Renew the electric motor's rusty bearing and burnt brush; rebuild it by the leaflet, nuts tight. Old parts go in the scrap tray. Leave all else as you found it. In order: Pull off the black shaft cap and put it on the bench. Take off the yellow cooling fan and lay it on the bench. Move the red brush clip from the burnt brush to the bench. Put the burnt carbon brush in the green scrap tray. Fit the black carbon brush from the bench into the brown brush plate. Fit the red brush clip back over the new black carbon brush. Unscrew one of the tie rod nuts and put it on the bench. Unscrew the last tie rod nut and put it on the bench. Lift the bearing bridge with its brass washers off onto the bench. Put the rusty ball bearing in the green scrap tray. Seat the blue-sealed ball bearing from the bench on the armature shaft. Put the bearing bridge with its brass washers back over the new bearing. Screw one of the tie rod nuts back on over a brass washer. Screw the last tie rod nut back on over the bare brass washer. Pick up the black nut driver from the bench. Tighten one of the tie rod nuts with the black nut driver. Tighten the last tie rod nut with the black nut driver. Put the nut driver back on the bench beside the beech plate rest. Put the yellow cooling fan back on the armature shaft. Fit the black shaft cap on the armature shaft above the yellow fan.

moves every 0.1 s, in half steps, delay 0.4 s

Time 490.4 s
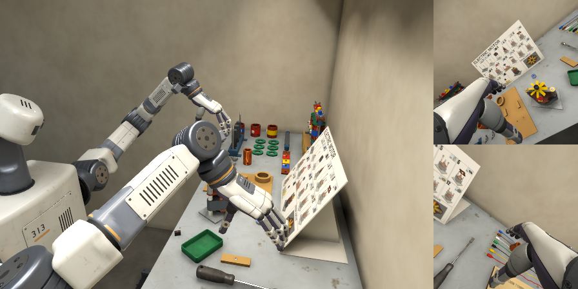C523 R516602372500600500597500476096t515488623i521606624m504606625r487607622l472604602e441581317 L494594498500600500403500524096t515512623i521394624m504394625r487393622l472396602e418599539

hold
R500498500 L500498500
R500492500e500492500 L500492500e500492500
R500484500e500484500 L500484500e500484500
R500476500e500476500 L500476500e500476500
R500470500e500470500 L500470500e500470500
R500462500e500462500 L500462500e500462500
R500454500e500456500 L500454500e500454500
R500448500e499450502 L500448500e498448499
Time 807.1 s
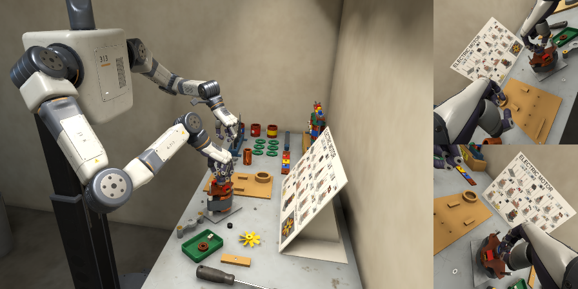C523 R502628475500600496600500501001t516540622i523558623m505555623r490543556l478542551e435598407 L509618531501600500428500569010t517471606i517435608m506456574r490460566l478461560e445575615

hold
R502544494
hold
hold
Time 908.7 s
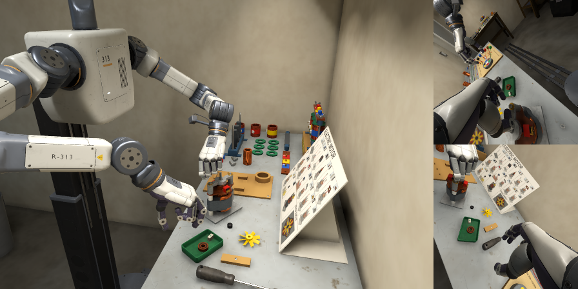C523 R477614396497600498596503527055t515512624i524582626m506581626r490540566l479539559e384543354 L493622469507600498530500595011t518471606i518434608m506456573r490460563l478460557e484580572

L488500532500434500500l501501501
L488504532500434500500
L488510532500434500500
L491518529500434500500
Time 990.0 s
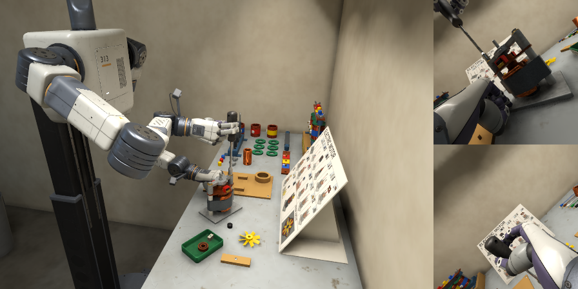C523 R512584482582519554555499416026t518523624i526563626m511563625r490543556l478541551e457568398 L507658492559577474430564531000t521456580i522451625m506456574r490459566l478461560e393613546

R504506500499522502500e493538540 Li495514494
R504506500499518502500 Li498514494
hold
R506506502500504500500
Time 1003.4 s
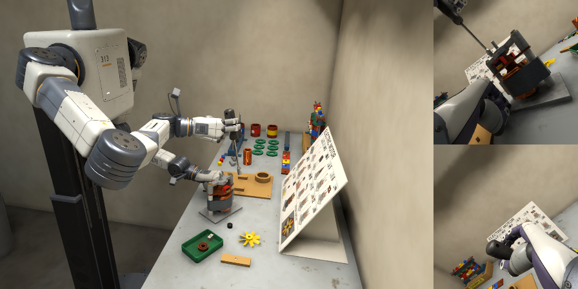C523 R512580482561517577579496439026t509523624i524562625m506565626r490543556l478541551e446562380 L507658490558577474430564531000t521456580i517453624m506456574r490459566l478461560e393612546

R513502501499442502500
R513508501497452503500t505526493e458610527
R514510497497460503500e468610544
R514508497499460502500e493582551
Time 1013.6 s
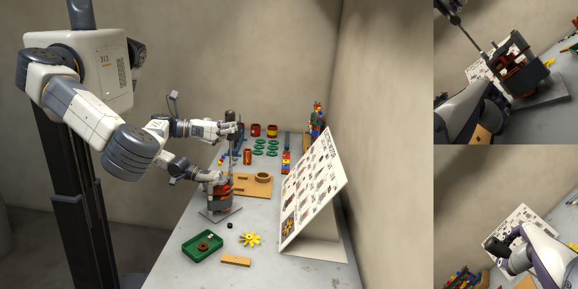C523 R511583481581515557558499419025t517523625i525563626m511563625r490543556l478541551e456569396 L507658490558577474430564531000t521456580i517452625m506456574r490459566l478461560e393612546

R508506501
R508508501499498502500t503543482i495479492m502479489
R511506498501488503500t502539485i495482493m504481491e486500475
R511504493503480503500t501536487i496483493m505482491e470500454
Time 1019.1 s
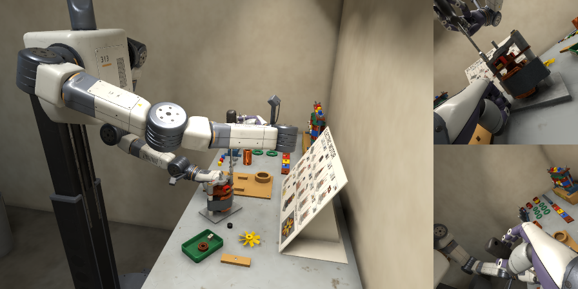C523 R513582483412515544545505589026t515522625i524563626m506564626r490543556l478541551e468564420 L507658490558577474430564531000t521456580i517452624m506456574r490459566l478461560e393612546

R504504491499512502500
R509504493500512500500
R511504498500512500500
R510504502499512502500
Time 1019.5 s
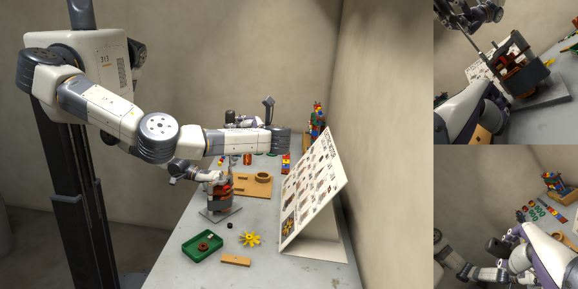C523 R512583483416515552553505584026t515522625i524563626m506564626r490543556l478541551e464567411 L507658490558577474430564531000t521456580i517452624m506456574r490459566l478461560e393612546

R505504504499512502500
R502506501500514500500
R501506498500514500500
R501506496500512500500e478518479
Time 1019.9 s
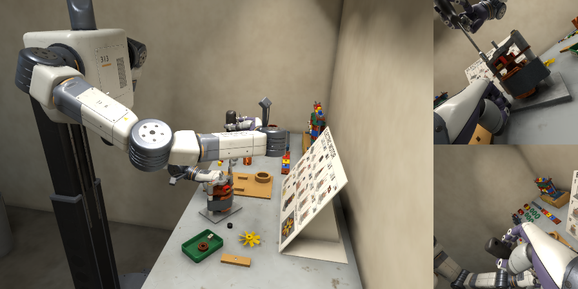C523 R513583483420515559560505580026t516522625i524563626m506564626r490543556l478541551e461569407 L507658490558577474430564531000t521456580i517452624m506456574r490459566l478461560e393612546

R503508497499512502500
hold
hold
Li503515493
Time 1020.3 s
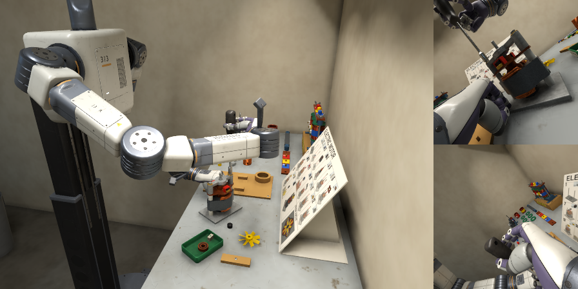C523 R512583483426515566567505574026t516522625i524563626m506564626r490543556l478541551e457572402 L507658490558577474430564531000t521456580i517452624m506456574r490459566l478461560e393612546

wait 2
R505508498500502500500t504539485i496482493m499481491
R508510497501506503500t505546479i496478491m499478488
R507510494501512503500t505547478i496477491m498477488
R504508495499520502500m497477489
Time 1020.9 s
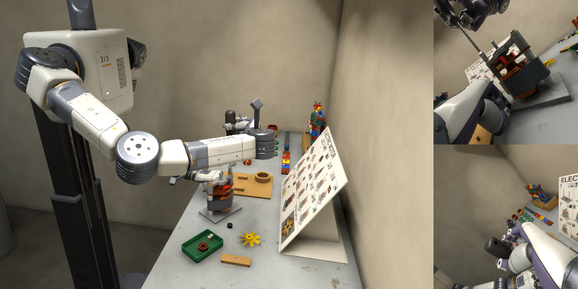C523 R512583483428515568569505572026t516522625i525563626m506564626r490543556l478541551e456573400 L507658491558577474430564531000t521456580i517452625m506456574r490459566l478461560e393612546

R504504495500526500500m494479490
R501504496500528500500
R501508496499528502500i495476490m499476488
R501506496500530500500m493479489 Li504517493
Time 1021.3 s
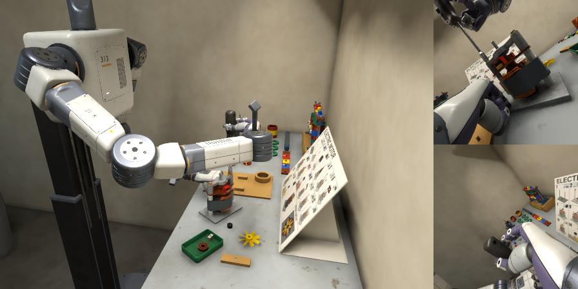C523 R512583482434514574575505566025t518523625i526563626m510563625r490543556l478541551e452575397 L507658491558577474430564531000t521456580i517452625m506456574r490459566l478461560e393612546

R503506497500530500500
R501512496499528502500m501475487
R501510496499524502500 Li503515494
R501508498499518502500
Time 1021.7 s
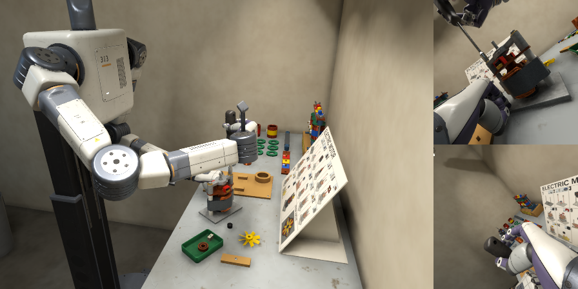C523 R512583482450514585586505550025t516524625i524563626m504564626r490543556l478541551e444578390 L507658491558577474430564531000t521456580i517452625m506456574r490459566l478461560e393612546

R503508499499512502500
R504506500499510502500
R504506500497508501500
R504508500499508502500
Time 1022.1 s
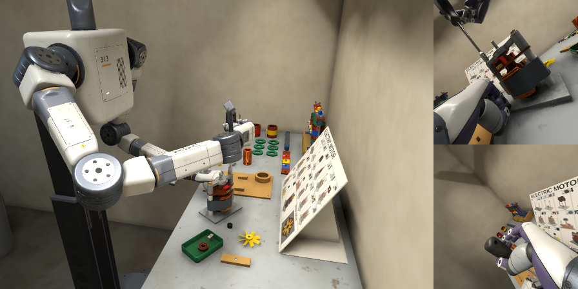C523 R512583482465514593594504535025t516524625i524563626m506564626r490543556l478541551e438579384 L507658490558577474430564531000t521456580i517453624m506456574r490459566l478461560e393613546

R504508500499512502500
R503508499499520502500t504546479m499476488
R500506500499526502500 Li503513494
R500502500500528500500
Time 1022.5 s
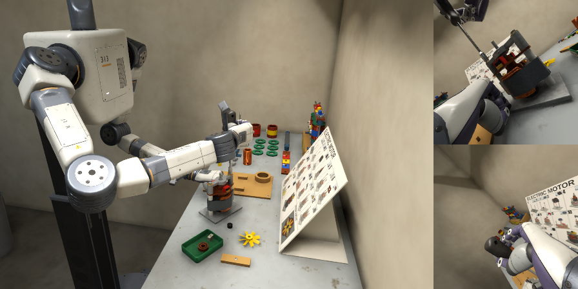C523 R512583482471514595596505529025t516524625i524563626m506564626r490543556l478541551e436579383 L507658490558577474430564531000t521456580i517453624m506456574r490459566l478461560e393612546

R500504500500528500500
R500504500499528502500m500475487
R500504500499528502500 Li503516493
R501506498500528500500
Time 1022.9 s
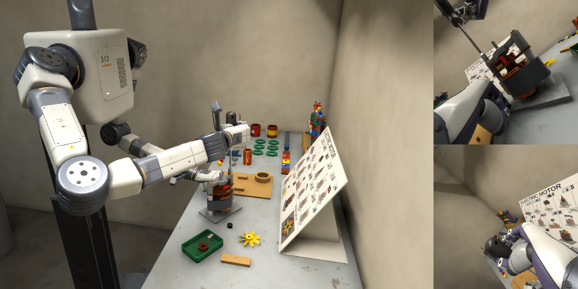C523 R512584482487514598599505512025t515524625i524563626m504564626r490543556l478541551e432577378 L507658490558577474430564531000t521456580i517452625m506456574r490459566l478461560e393612546

R503506497500530500500t504546479m497477489 Li504517492
R503508499499530502500 Li503516493
R503510499497530501500
R502510501498528499500
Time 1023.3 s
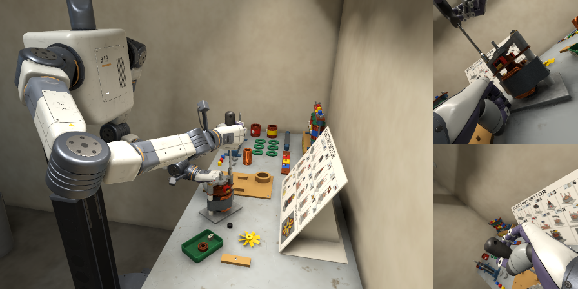C523 R511584482506514599600505493025t516523625i524563626m509564626r490543556l478541551e439557372 L507658491558577474430564531000t521456580i517452625m506456574r490459566l478461560e393612546

R501510503500528500500
R501508503499528502500
R501508503499528502500
R501506503499530502500
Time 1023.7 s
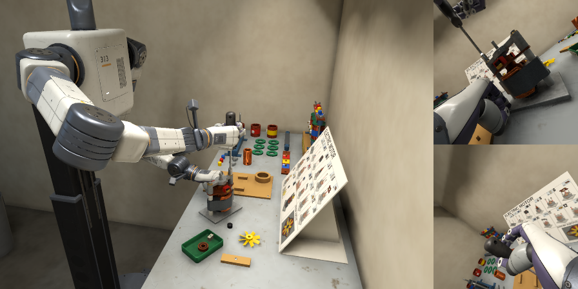C523 R512584481526514595596505473025t517524625i524563626m509564626r490543556l478541551e445549374 L507658491558577474430564531000t521456580i517452625m506456574r490459566l478461560e393612546

R501506503500526500500
R503506503500518500500
R505506504500512500500
R506506502499510502500
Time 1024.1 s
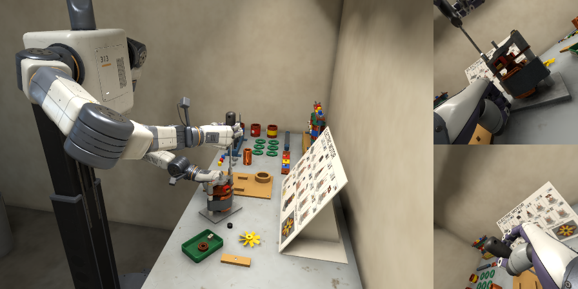C523 R511584481545514588589505454025t517524625i524563626m509564626r490543556l478541551e448551377 L507658491558577474430564531000t521456580i517452625m506456574r490459566l478461560e393612546

R506506502499510502500
R505506504502510501500
R503506503502514501500i496477491m496476488
R503506503500520500500
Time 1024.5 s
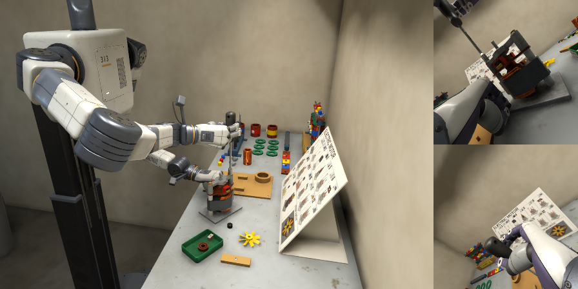C523 R511584481554514583584505445025t517524625i524563626m509564626r490543556l478541551e450554380 L507658491558577474430564531000t521456580i517452625m506456574r490459566l478461560e393612546

R503504503500522500500
R505504504500518500500 Li503515493
R505504504500514500500
R506504502500510500500
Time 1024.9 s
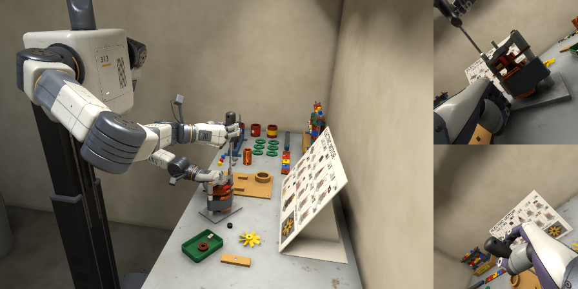C523 R511584481561514578578505438025t517523625i525563626m511564626r490543556l478541551e452557383 L507658490558577474430564531000t521456580i517452625m506456574r490459566l478461560e393612546

R506504502500510500500
R506504502500510500500
R506504502500514500500
R504506501500522500500
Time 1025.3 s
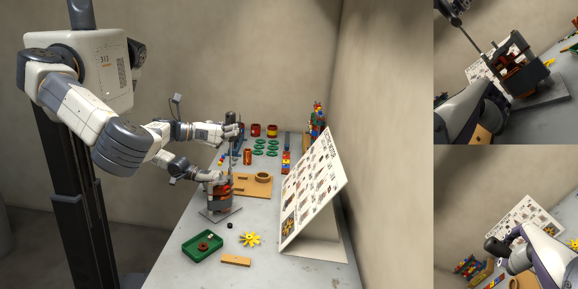C523 R511584482569514571571505430025t517523625i525563626m511564626r490543556l478541551e453561387 L507658491558577474430564531000t521456580i517452625m506456574r490459566l478461560e393612546

R502506505500528500500
R502504505500530500500
R505504504500524500500 Li504516492
Li504517492
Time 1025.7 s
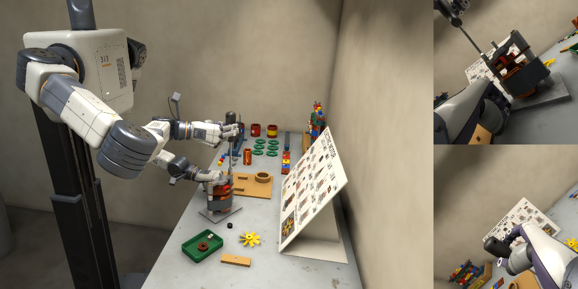C523 R511584481575514564564505423025t517523625i525563626m511564626r490543556l478541551e455564391 L507658491559577474430564531000t521456580i517452625m506456574r490459566l478461560e393612546

hold
Li503515493
Rt504546479m494476487 Li503516493
R506504502499502502500
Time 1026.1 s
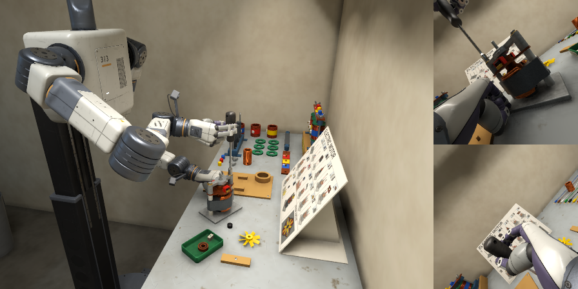C523 R511584482584514552552505415025t517524625i525563626m511564626r490543556l478541551e457570399 L507658491559577474430564531000t521456580i517451625m506456574r490459566l478461560e393612546

R506504502499508502500
R506504502500514500500e499524525 Li504518492
R506504502498518499500
R506504502500518500500e494536532
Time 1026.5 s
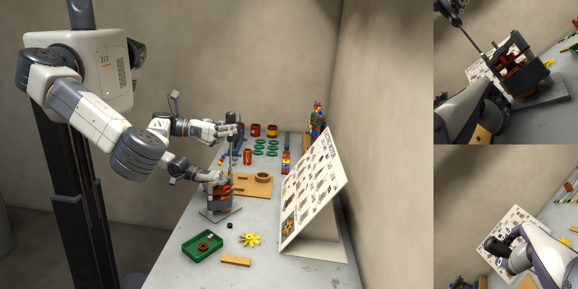C523 R511584482584514552552505415025t517524625i525563626m510564626r490543556l478541551e457570399 L507658491559577474430564531000t521456580i517451625m506456574r490459566l478461560e393612546

R505504504500518500500
R505504504500518500500e492534531
R506504502m495475486
hold
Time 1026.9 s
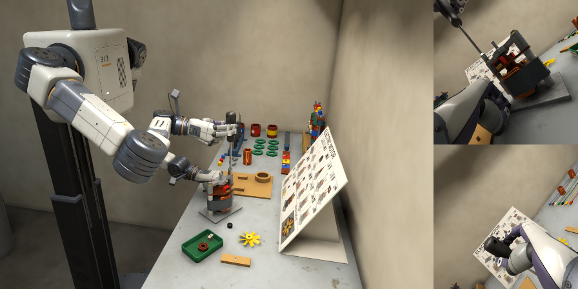C523 R511584482589514544543505410025t517524625i525563626m510564626r490543556l478541551e457575404 L507658490558577474430564531000t521456580i517453624m506456574r490459566l478461560e393612546

hold
R506508500499502502500
Li503516493
hold
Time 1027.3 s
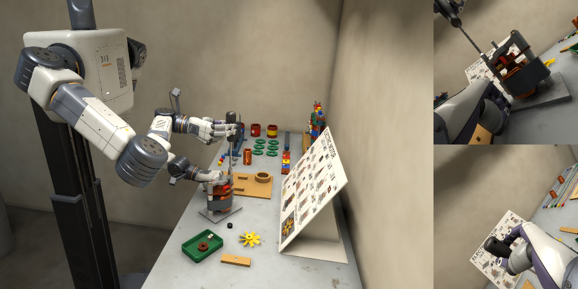C523 R511584482592514537537505407025t516524625i525564626m505564626r490543556l478541551e456579408 L507658491558577474430564531000t521456580i517453624m506456574r490459566l478461560e393612546

hold
R504508500501490503500t504541483i497480493m501477488e484510481 Li503515493
R505506498501480503500t504537486i497482494m501479489e472514461
R506502496501482503500t503535487i497484494m502480490e472514468
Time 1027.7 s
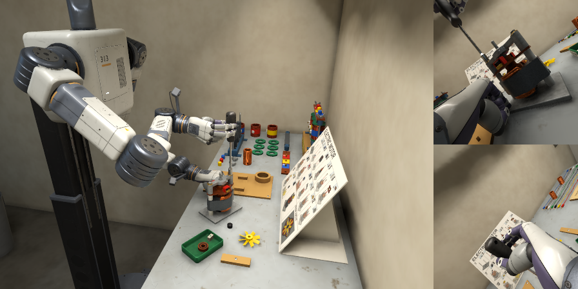C523 R511584482592514536536504407025t516524625i524564626m504564626r490543556l478541551e456579408 L507658491558577474430564531000t521456580i517453624m506456574r490459566l478461560e393612546

R507498498t503533489i497485495m503481491e482514487
R507488503t502531489m500482491e487512499
R506484502500498500500t502530490i497486496m500483492e488512498
R507488498500484500500t501530491i497487496e473510470
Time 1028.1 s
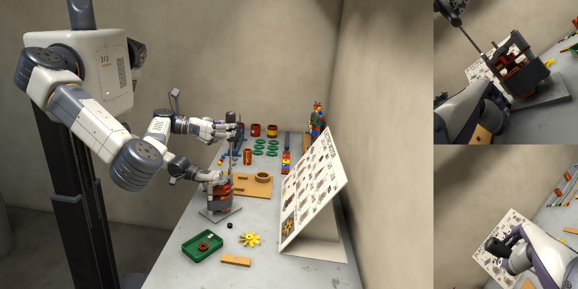C523 R510584482588514545545504411026t516523625i525564626m505564626r490543556l478541551e452580403 L507658491558577474430564531000t521456580i517452625m506456574r490459566l478461560e393613546

R508498495500466500500t501529491e463494439
R510500491502450501500i498487496m499484493
R512500492502442501500t501529491i498488496
R515500493500436500500e467422400
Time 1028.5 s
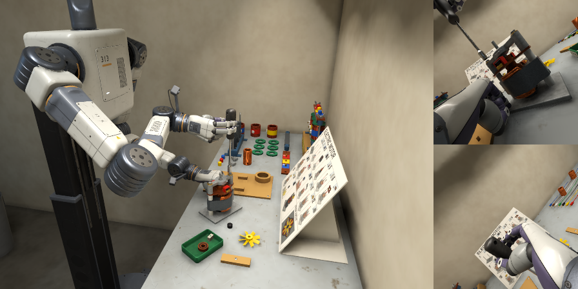C523 R511581482586514549549505413026t516523625i524563626m507564626r490543556l478541551e449583401 L507658491558577474430564531000t521456580i517452625m506456574r490459566l478461560e393612546

R515502495500432500500e473412413
R515502495500430500500e474418428
R515500495502430501500e477438448
R516500497501432503500e486460469
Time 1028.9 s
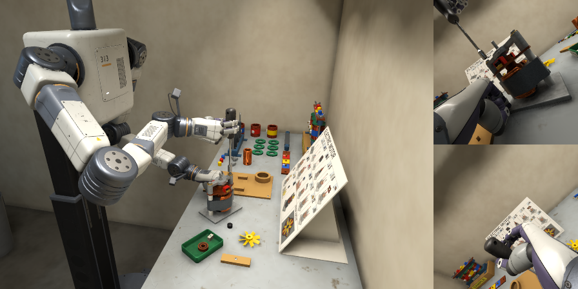C523 R511581482562514577577505437026t516523625i524563626m506564626r490543556l478541551e442573383 L507658491558577474430564531000t521456580i517452625m506456574r490459566l478461560e393612546

R517500500499432502500e488500491
R517502500497432501500e490544515
R518506498497436501500t501528492e501566537
R518508498499436504500e526554550
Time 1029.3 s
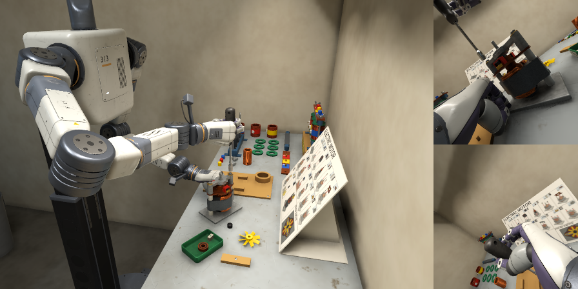C523 R511581483520513597598505479026t516523625i524563626m506564626r490543556l478541551e437561372 L507658491559577474430564531000t521456580i517452625m506456574r490459566l478461560e393613546

R516502504501434503500e554526561
R516500508502432501500e572510574 Li503517493
R516500508500432500500e582500589
R512502509500434500500e581496601
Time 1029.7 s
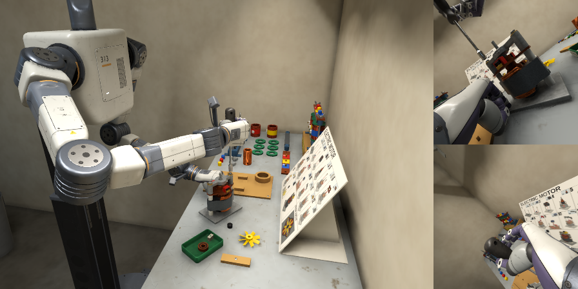C523 R512581483475514596597506525026t516522625i524563626m506564626r490543556l478541551e438571378 L507658491559577474430564531000t521456580i517452625m506456574r490459566l478461560e393612546

R510502508499440502500e580484605
R508502507499448502500e569472599
R506502507500456500500e561466592
R507502505500464500500
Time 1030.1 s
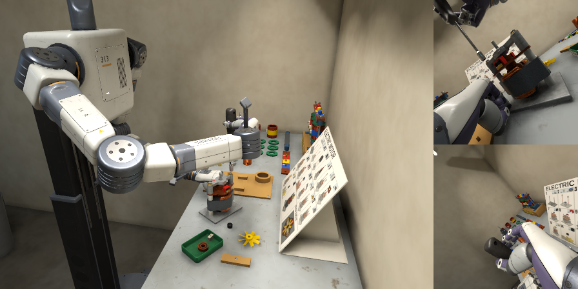C523 R513581483434514574575505566026t516522625i524563626m506564626r490543556l478541551e454572395 L507658491558577474430564531000t521456580i518454624m506456574r490459566l478461560e393612546

R507502505500468500500
R506502502498478499500 Li503514494
hold
R504502500499496502500
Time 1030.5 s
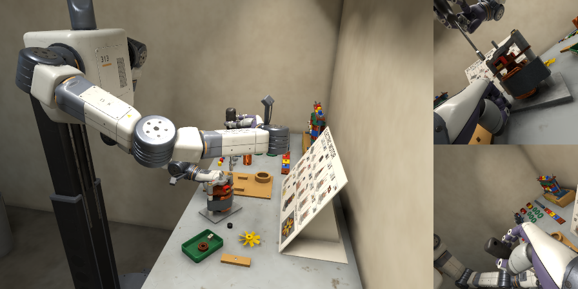C523 R513581484414513549550505586026t515522625i524563626m506564626r490543556l478541551e466566415 L507658491558577474430564531000t521456580i518454624m506456574r490459566l478461560e393612546

Li503513494
hold
Li503514493
R505502498
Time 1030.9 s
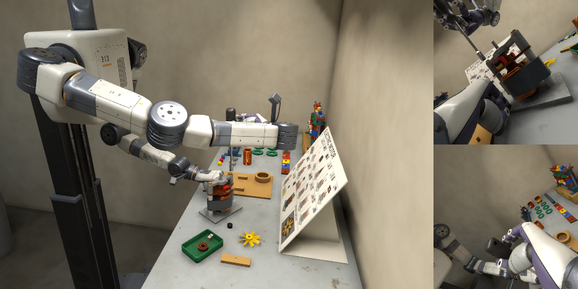C523 R512581484409513540541506591026t516522625i524563626m506564626r490543556l478541551e470562423 L507658490558577474430564531000t521456580i517454624m506456574r490459566l478461560e393612546

R504502495497500501500 Li503513494
R507504494
Li503516492
hold
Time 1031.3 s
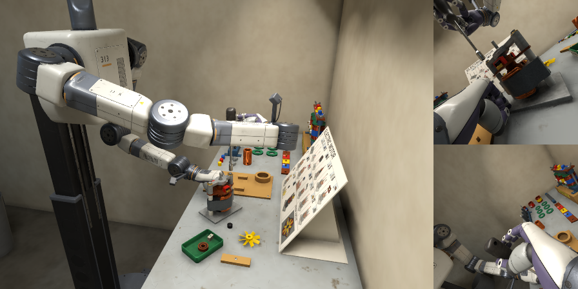C523 R513581484409513540541506591026t515522625i524563626m506564626r490543556l478541551e470562424 L507658491558577474430564531000t521456580i517452624m506456574r490459566l478461560e393612546

hold
R504502500 Li503515493
Li503517492
hold
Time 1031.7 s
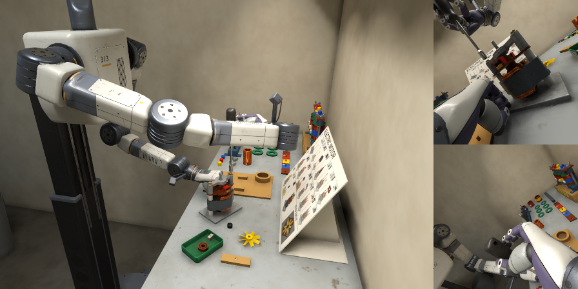C523 R513581483409513540541507591026t515522625i524563626m506564626r490543556l478541551e470561424 L507658491559577474430564531000t521456580i517451625m506456574r490459566l478461560e393612546

hold
R506506500 Li503516493
R504508500
R504510501t500528492i499489497 Li504517492
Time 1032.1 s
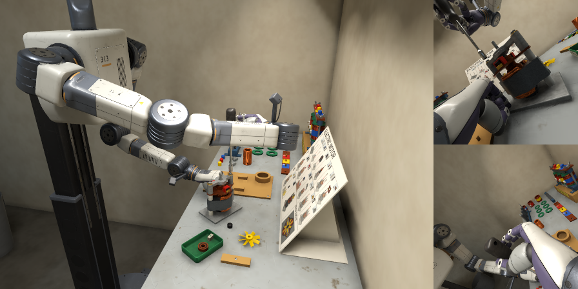C523 R512581483409513540541507591026t515522625i524563626m506564626r490543556l478541551e470562424 L507658491559577474430564531000t521456580i517451625m506456574r490459566l478461560e393612546

R504510500499502502500 Li504516493
R507510498499506502500
R510506497500510500500
R507506498500512500500
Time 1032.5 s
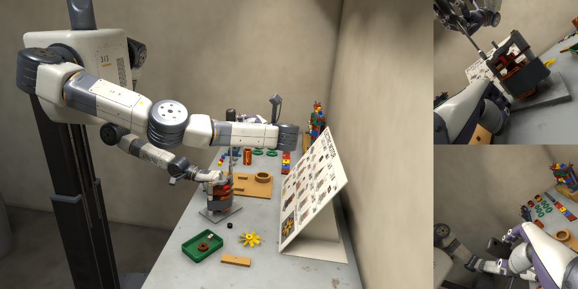C523 R512582483409513540541507591026t515522625i524563626m506564626r490543556l478541551e470562424 L507658491559577474430564531000t521456580i517452625m506456574r490459566l478461560e393612546

R504506501500514500500
R499506502499516502500
R497506497499516502500
R499508491500516500500 Li504517493
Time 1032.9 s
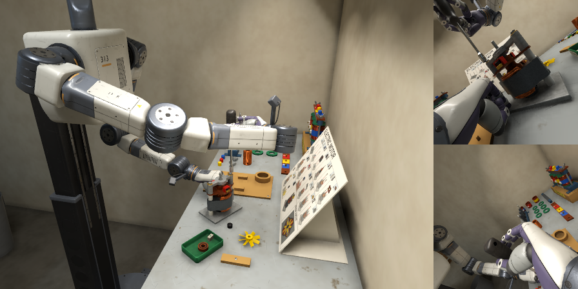C523 R513582483412513545546507589026t515522625i525563626m506564626r490543556l478541551e468564420 L507658491558577474430564531000t521456580i517452625m506456574r490459566l478461560e393612546

R504508489500516500500
R509508493500516500500
R512508496499516502500e485506473 Li504516493
R509508499499514502500e484506475
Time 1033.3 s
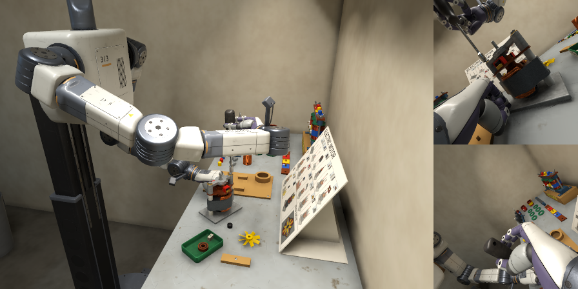C523 R512582483417513554555507583026t515522625i525563626m506564626r490543556l478541551e463568410 L507658491558577474430564531000t521456580i517452625m506456574r490459566l478461560e393612546

R505508504499514502500e482510474
R501510503500516500500t501529491i497489496m499485493e475514469
R501510498500516500500 Li503514494
R500510494500516500500
